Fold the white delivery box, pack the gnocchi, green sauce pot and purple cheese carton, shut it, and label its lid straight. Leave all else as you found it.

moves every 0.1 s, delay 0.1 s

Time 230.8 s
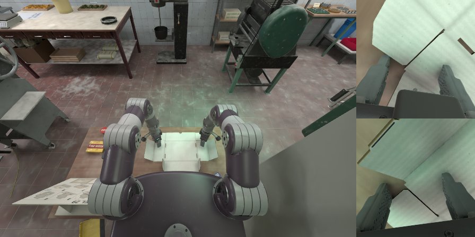C554 R552727360502600493447495415072e551608333 L463728360497600493552496415072e462605340 E500554

R496494499 L504494500
R496491498 L505490499
R495488498 L506488499
R493487498 L507487498
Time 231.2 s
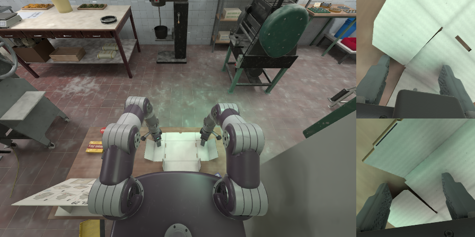C554 R552725360502600493448495415071e551606332 L463725359498600493551495414072e462603339 E500554

R491485498 L509485499
R489485498 L511485499
R487487498 L512487499
R489491498 L510491499
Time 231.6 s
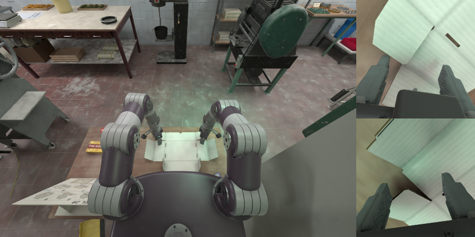C554 R550718360502600494448496415071e550600332 L466718360498600494551496414072e464597338 E500554

R502500498 L498499499
R515509498 L486509498
R515518499 L485518499
R508524498 L491523499
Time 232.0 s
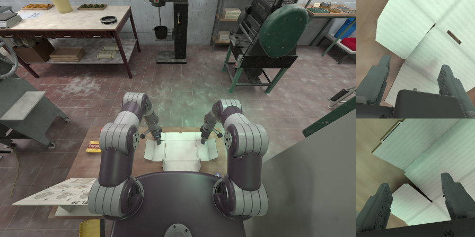C554 R553721360500600492449494414070e552602331 L463721359499600493550494413070e461598338 E500554

R501519497 L499518499
R495509498 L505509498
R492499499 L507500498
R492493499 L507494499
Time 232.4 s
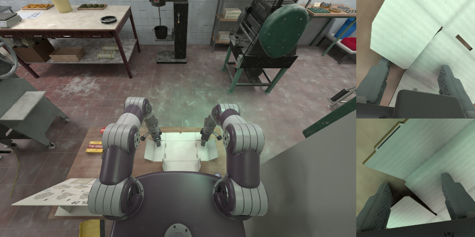C554 R552726359500600492449493414071e552607332 L463726359499600493549494413071e461603339 E500554

R490488499 L509488499
R488485499 L512484499
R485485499 L515484499
R483486499 L517486499
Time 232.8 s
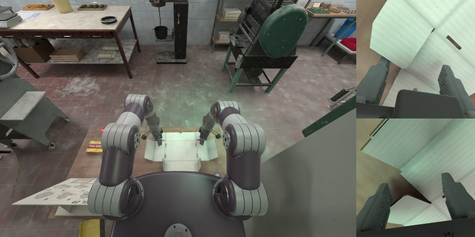C554 R549720360501600493448495415071e550602332 L466720360498600494551495414071e464599339 E500554

R481488499499497501500 L519489499499503499500
R480490498500497500500 L520490499500503500500
R479495498500495500500 L522494499500505500500
R479499498499493500500 L522498498500507499500
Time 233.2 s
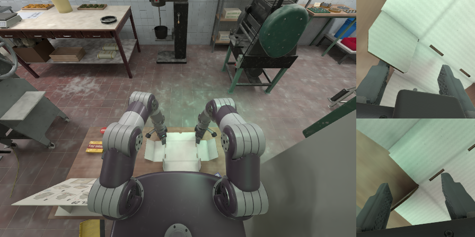C554 R541716360501600493451495413070e544597330 L474716359498600493548495412070e469594336 E500554

R480502499500491501500 L520503498500509499500
R482506499500489501500 L517506499500511499500
R486509499500488501500 L514509500500512499500
R490511500500488501500 L510511500500512499500
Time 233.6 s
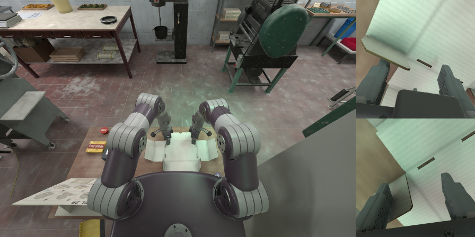C554 R533718360502600493465494407070e539599330 L482718359498600493534495406070e475596336 E500554

R494507499500492501500 L505507499500508499500
R498502499
L500499499
L500499499500500500500
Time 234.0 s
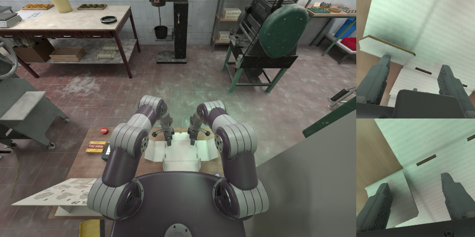C554 R531720360502600493474494404070e537602331 L484721359498600493525494403070e477599335 E500554

hold
R500500499500499500500 L501500500500501500500
R497506500500496500500 L503506500500504500500
R495511500500493500500 L505511499500507500500
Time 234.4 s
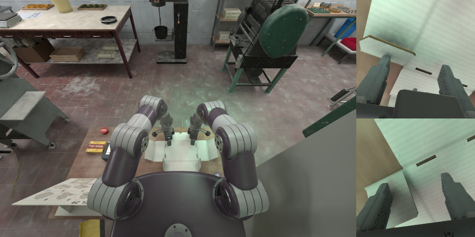C554 R530721360502600493476494403070e536603331 L485722359498600493523494403070e478600336 E500554

R496511499500492501500 L504511499500508499500
R497508499500493501500 L503508500500507499500
R497505499500496500500 L503505500500504500500
R497501499 L503501499
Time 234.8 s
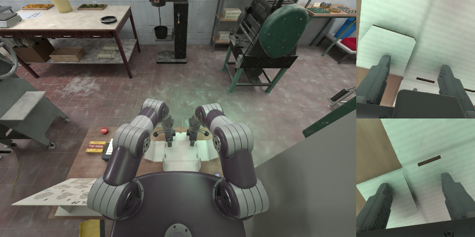C554 R529725360502600493485493401070e535607331 L487726359498600493514494401070e479604336 E500554

R499493499 L500493499
R504484500 L495485499
R513477500 L485477499
R520476498500500501503 L476476497500501499506
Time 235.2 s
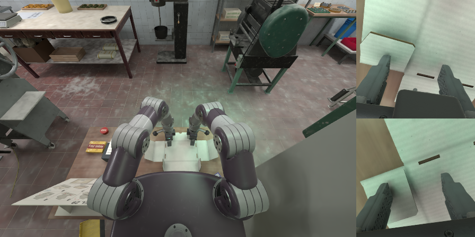C554 R531720360502600493485494401070e537601330 L484720359498600493513494401070e477599335 E500554

R519485499500498501500 L466486494504508498500
R514495501501497500503 L462497488507514498506
R513500502502495500500 L472502474505510499500
R515500504503494500505 L488502462501503500506
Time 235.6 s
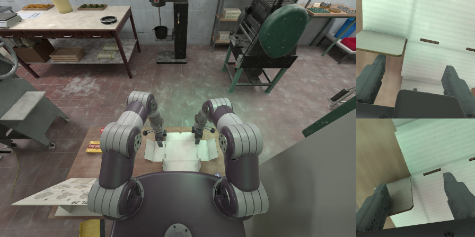C554 R538716361501600495489495401076e541598330 L471717356500600500500500400082e469593335 E500554

R516501506503494500500e511503499 L504502463
R514501507503495500503e510506499 L518502472500500501506
R509502509502497500500 L533502484
R503502511501498500504 L545502494500500500500
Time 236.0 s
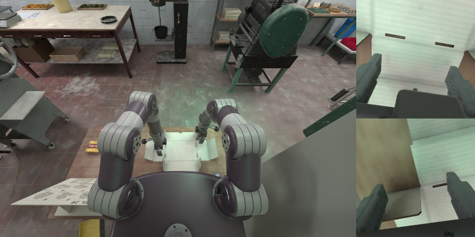C554 R544716364501600499497499400084e546598331 L477717342500600501499501400094e475591332 E500554

R499503511501498500500 L554504498
R497503511 L557506500
R494503509 L553509499
R490503507 L546512499
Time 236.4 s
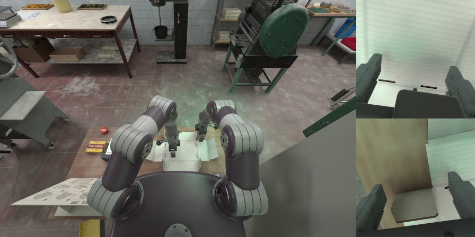C554 R543718369500600499499499400088e545602332 L500720341499600500499500400094e492595327 E500554

R485504502 L530513499
R482504499501500500503 L515512500
R487502499 L505511499
R495500499 L501508499
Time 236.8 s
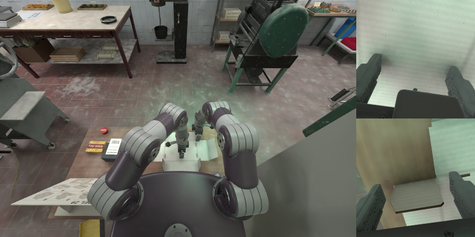C554 R537720370501600500499500400091e542604332 L508725341499600500499500400094e497600325 E500554

L500506500
L500506500
L500507500
L500509500
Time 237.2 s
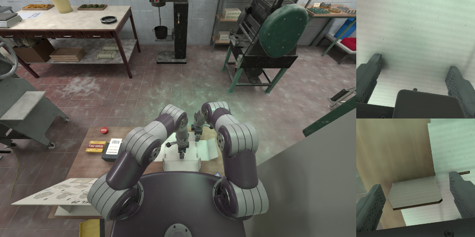C554 R537720370501600500499500400091e542604333 L509727342500600500499500400094e498603326 E500554

R500500500
hold
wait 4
R500500501
hold
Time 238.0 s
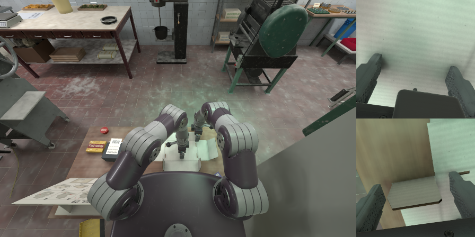C554 R537720371501600500499500400091e542604333 L509727342500600500499500400094e498603326 E500554

hold
hold
R500499496500499500500
R499499492
R499499491
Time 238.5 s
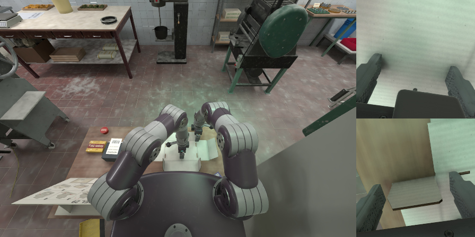C554 R537720370501600500500500400091e542604333 L509727342500600500499500400094e498603326 E500554

R500498492
R500495491
R500492489
R501490487498500500500
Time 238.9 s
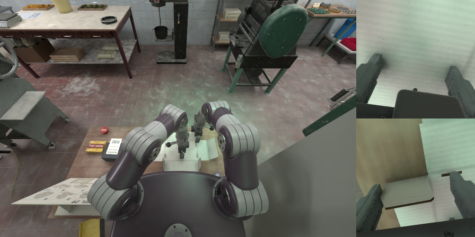C554 R537719367500600502500502400092e541601332 L509727342500600500499500400094e498603326 E500554

R501490485498500500497
R501490482
R500490479
R500491476497500500500
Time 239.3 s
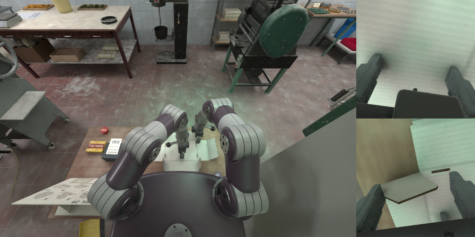C554 R537714363500600503500503400091e541595329 L509727342500600500499500400094e498603326 E500554

R501493475
R501496474
R501499473
R501502474
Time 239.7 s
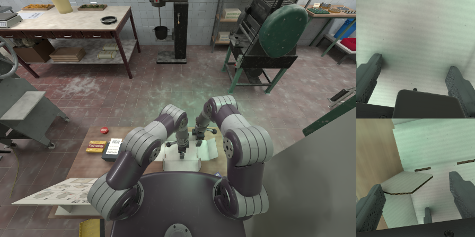C554 R537709355500600503500503400090e541588326 L509727342500600500499500400094e498603326 E500554

R501505476
R500507478
R500508481
R501506488
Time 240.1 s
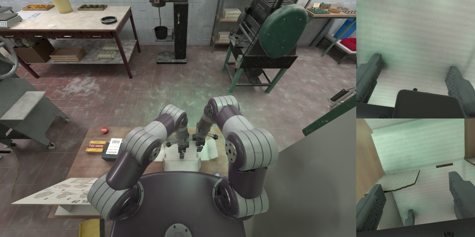C553 R537710346500600503500503400090e541586323 L509727342500600500499500400094e498603327 E500554

hold
hold
L500502500
L499492500
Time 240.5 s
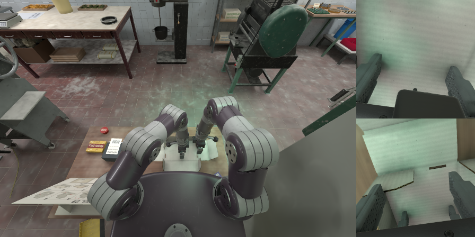C553 R537710343500600502500502400090e540587323 L509727342500600500499500400094e498603326 E500554

L497475501501499500500
L495460501501501500500
L492455502501508500500
L490457507503516501500
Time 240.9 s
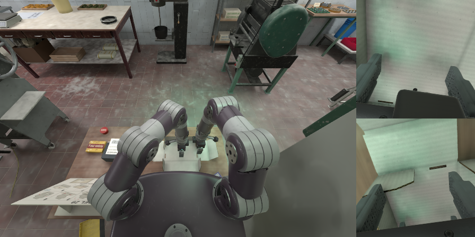C554 R537710343500600502501502400089e540586322 L508717342500600501499501400094e496593325 E500554

L490471518504524501500
L492487526504527502500
L496500524503517502500
L499509516
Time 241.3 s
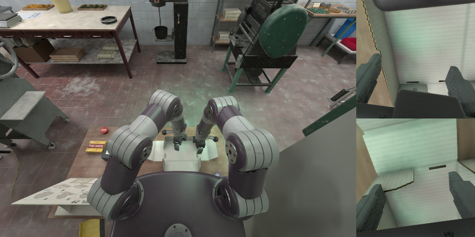C554 R537710343500600502501502400089e540586322 L504705349500600506467506406094e491583325 E500554

L500521507501501500500
L500530502
L500533500
L499530499
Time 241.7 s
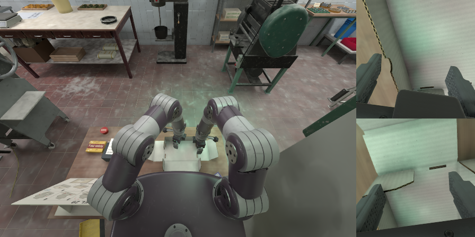C554 R537710343500600502501502400089e540586322 L504714354500600507462506408094e492591328 E500554

L499522499
L500514499
L500510499
L500508499
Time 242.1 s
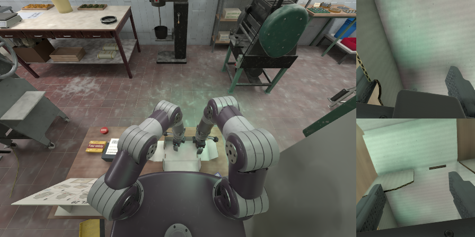C554 R537710343500600502501502400089e540586322 L504724354500600507463507408094e492602329 E500554

L500507499
L500506499
L500506499
L500508499
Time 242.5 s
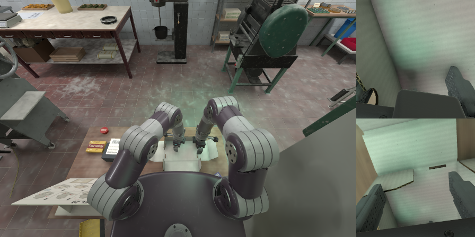C554 R537710343500600502500502400089e540586322 L504726354500600507462506408094e493603330 E500554

hold
hold
R502494494
R503486486 L499508499
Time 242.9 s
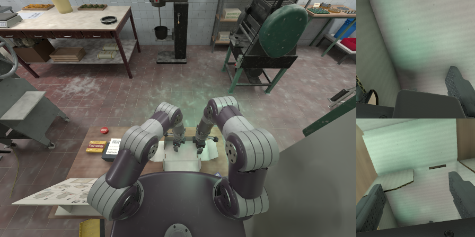C554 R537710343500600502500502400090e541585322 L504726354500600505462505408093e493603330 E500554

R502485470
R501490452
R500495447e497491479
R499501451e496497483
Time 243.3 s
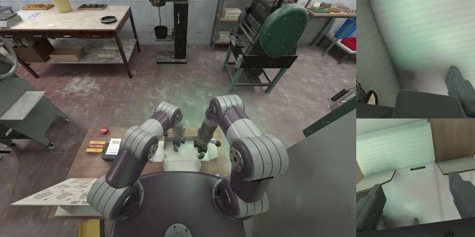C554 R537705330500600501500501400089e540580316 L504726354500600505462504408094e493603330 E500554

R500510464e495507493
R501517478
R500522491
R500522500
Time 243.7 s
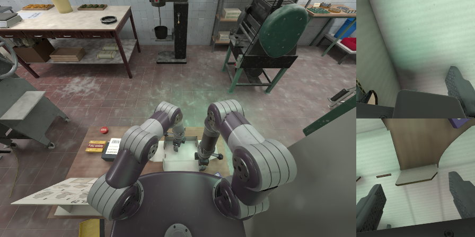C554 R538710314501600500500500400089e538584313 L504726354500600505462504408094e493603330 E500554

R500517505
R500511507
R500505508
R500501509
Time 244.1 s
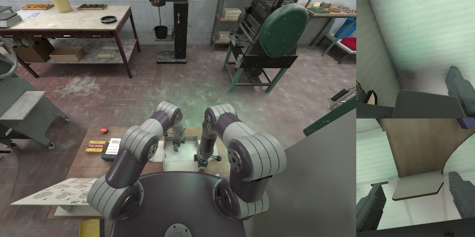C554 R538717317501600500500500400089e538590316 L504726353500600505462504408094e493603330 E500554

R499499508
R499497509
R499493511
R499490513
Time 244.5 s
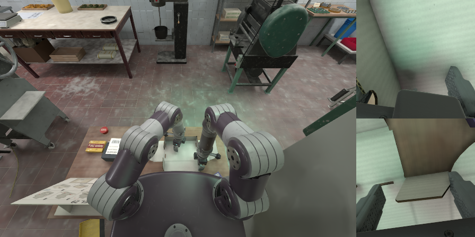C554 R538717319501600499500499400091e538590317 L504726354500600505462504408094e493603330 E500554

R499489516502500501500
R499489519
R499489521
R499490523
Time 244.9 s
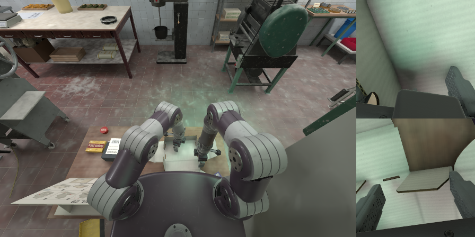C554 R538712324500600498500498400091e540585317 L504726354500600505463504407094e493603331 E500554

R499492524
R499494525
R500497526
R500500526503500500493
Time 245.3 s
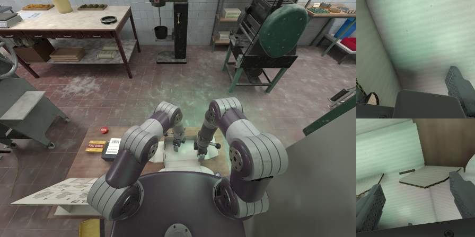C554 R537708333500600498500498400091e541583318 L504726354500600505463504407094e493603331 E500554

R499503524
R499505520503500500491
R500507514
R500508509
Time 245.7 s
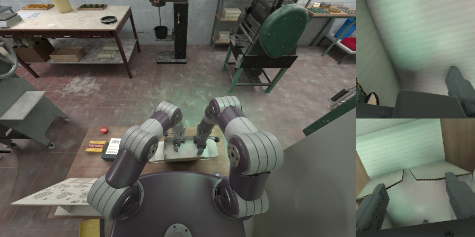C554 R537708341500600498500498400080e541585320 L504726354500600505463504407094e493603330 E500554

R500508504
R500508500
hold
hold
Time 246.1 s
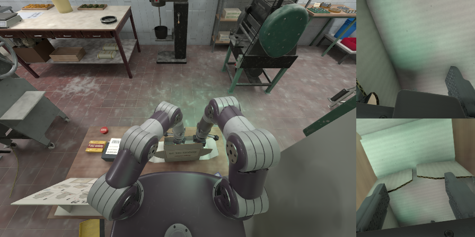C554 R537709344500600499500499400079e541586322 L504726354500600505463504407094e493603330 E500554

L499501501
L499492500
L501475500
R500507497 L502459500
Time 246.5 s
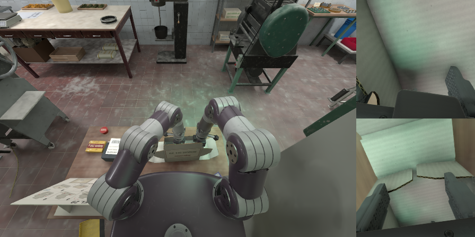C554 R537709344500600499500499400078e541586321 L504725353500600505463505407094e493602329 E500554

L502454500
L498458499500499500492
L487472496498495500500
L473486492496490500485
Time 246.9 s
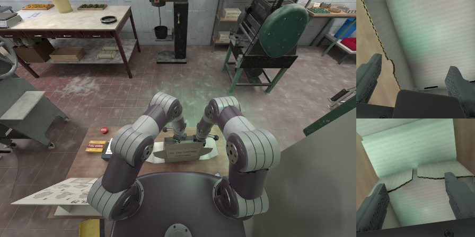C554 R537709344500600500500500400079e541586322 L504707353500600507463507407086e491585326 E500554

L456492487494484501500
L444492483493479501485
L440493483492475501500
L442495485492472501488
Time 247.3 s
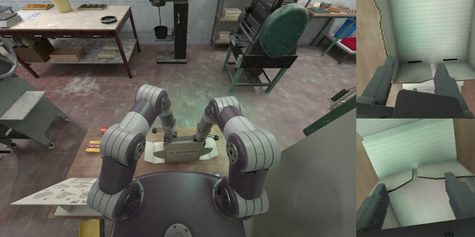C554 R537709344500600500500500400079e541586322 L486702348499600499485499401056e479579328 E500554

L446498487493468501500
L451501490494464501488
L454503491494462501500
L457504491494462501491
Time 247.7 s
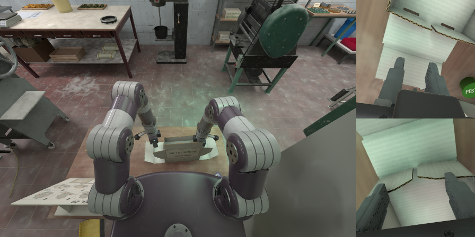C554 R537709344500600500500500400079e542586322 L463701343502599489532489406032e461577331 E500554

L461506490494461500500
L467508488493461499492
L472510486493462499500
L476512485494462498491
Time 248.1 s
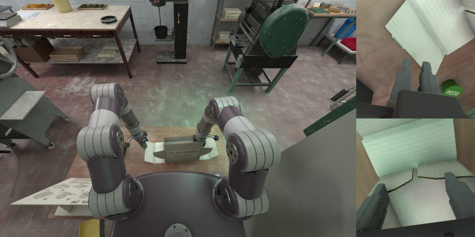C554 R537709344500600500500500400079e542586321 L446704339511598483578480441015e443580332 E500554

L483522484493462497500
L490529486492465497500
L496520492495479498500
L499506497499493499500
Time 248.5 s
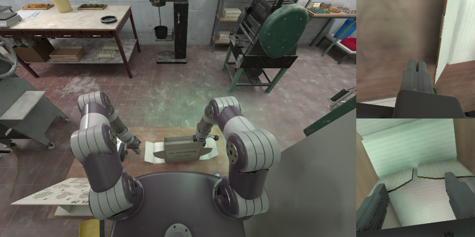C554 R538709344500600500500500400079e542586322 L438714333526595482596473494002e429590331 E500554

hold
hold
hold
hold
